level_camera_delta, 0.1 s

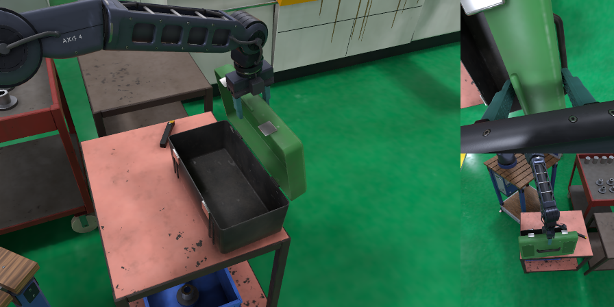R 72 651 865, 14 99 7, 89 -15 43, 69. Camera 1579, 1 69 73, 100 -2 0

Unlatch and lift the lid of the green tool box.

R543511521509500483497
